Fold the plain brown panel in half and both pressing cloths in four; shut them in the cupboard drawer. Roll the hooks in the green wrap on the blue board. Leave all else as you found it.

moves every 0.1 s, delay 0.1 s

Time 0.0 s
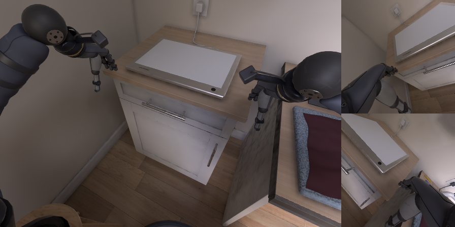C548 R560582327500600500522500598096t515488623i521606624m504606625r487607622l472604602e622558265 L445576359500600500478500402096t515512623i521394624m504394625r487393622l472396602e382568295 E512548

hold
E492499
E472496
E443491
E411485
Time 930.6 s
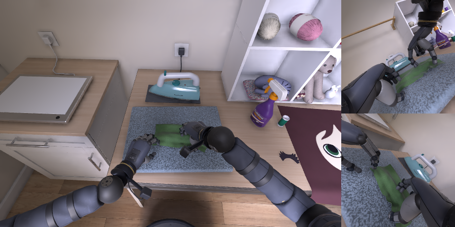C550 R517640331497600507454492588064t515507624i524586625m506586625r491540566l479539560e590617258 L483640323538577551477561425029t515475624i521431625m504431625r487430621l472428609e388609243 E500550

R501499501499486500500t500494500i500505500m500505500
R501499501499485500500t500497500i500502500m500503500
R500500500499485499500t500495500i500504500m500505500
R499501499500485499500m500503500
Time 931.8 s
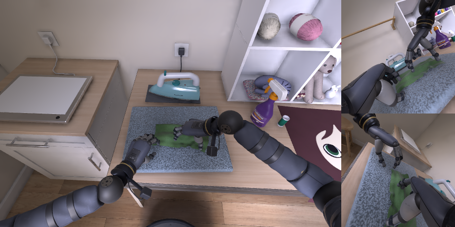C550 R516641330497600505409495542092t515493624i524601625m507600625r491540566l479539560e600606269 L483640323538577551477561425029t515475624i521431625m504431625r487430621l472428609e388609242 E500550

R499501498501485499500t500497499i500503500m500504500
R499502499501486499500
R499504499500491499500
R500507500500497498500
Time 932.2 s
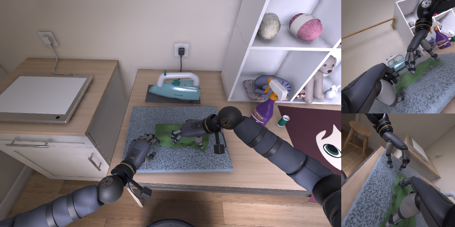C550 R516642329497600505403496522096t515489623i524603625m507604625r491540566l479539560e600603272 L483640323538577551477561425029t515475624i521431625m504431625r487430621l472428609e388609242 E500550

R499508500501500498500
R499508500
R500507499500500499500
R500505499
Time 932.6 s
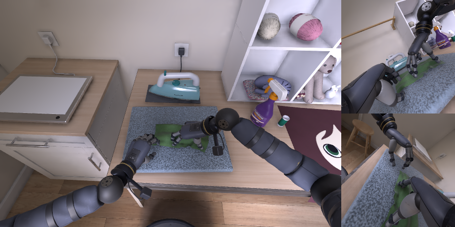C550 R516645329499600505402498521096t515489623i524603625m507605625r491540566l479539560e599604272 L483640323538577551477561425029t515475624i521431625m504431625r487430621l472428609e388609242 E500550

R500503500500500499500
R500503500
hold
hold
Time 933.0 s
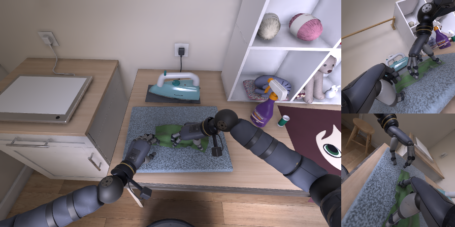C550 R516646329500600505402499521096t515489623i524603625m507605625r491540566l479539560e599604272 L483640323538577551477561425029t515475624i521431625m504431625r487430621l472428609e388609243 E500550

hold
Rm500499500
Rt501502501i500501500m500498500
R499501500t501503501
Rt501504501i499500500m500497500
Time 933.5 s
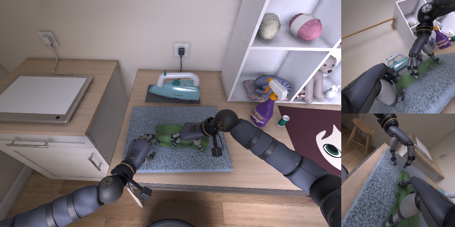C550 R516646329500600505402499521096t515489623i524603625m507604625r491540566l479539560e599604272 L483640323538577551477561425029t515475624i521431625m504431625r487430621l472428609e388609243 E500550

R498501500t500506502i500499501m500497501
Rt500513503i500494502m500494501r499500498l500500498
R498501501t500519503i500491502m500491501r500500497l500500497
Rt501522503i500491502m500490500r500500497
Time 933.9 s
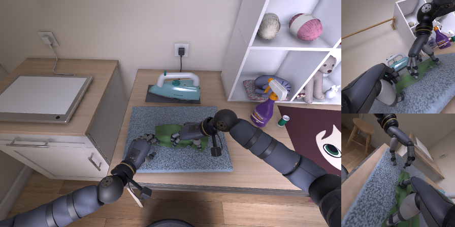C550 R515646329500600505402499521090t514495625i524600626m506600626r490540565l479539559e599605273 L483640323538577551477561425029t515475624i521431625m504431625r487430621l472428609e388609243 E500550

R498502501t501519502i500493501m500492500r500500497l501500497
Rt501515500i500496500m500495500r500500497
R498503500t501512499i500498499m500497500r500500497l501501498
R498504500t501486498i501512497m500505500r500500499
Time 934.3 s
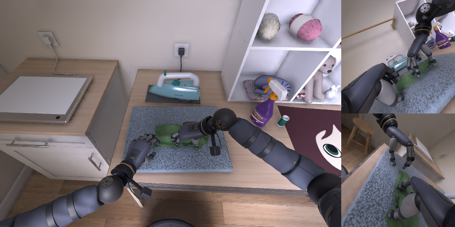C550 R515645330500600505402499521065t514509627i523589628m506590626r490540561l479539555e598605274 L483640323538577551477562425029t515475624i521431625m504431625r487430621l472428609e388609243 E500550

R498504500i501511497r500500505l499500505
R499504500t501483498i501511497m500504500
R499503500t501491498i500506498
Ri500504498m500498500
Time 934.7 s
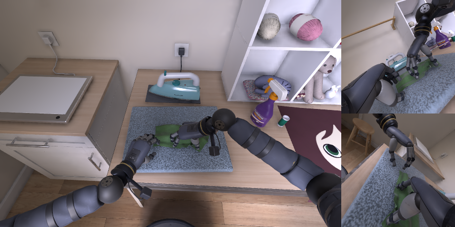C550 R514646330500600505402499521083t515496625i523593628m506595626r490540565l478539559e598605274 L483640323538577551477561425029t515475624i521431625m504431625r487430621l472428609e388609243 E500550

R498503501t500501500i500503498m500499499
Rt500510502i500505499m500496500r500501499l501500498
R498503501t500519502i500502499m500492499r500500497
Rt501521502i500499500m500491500l501500497
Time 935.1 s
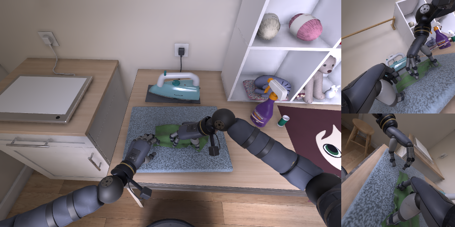C550 R514646330499600505402498521080t515497625i523593628m506592625r490540565l479539559e597605274 L483640323538577551477562425029t515475624i521431625m504431625r487430621l472428609e388609243 E500550

Rt501519501m500493499r500500497
Rt501517500i500495500m500494500r500500497l500500498
Rl500500498
Rt501513499i500496500m500497500r500500497l500500498
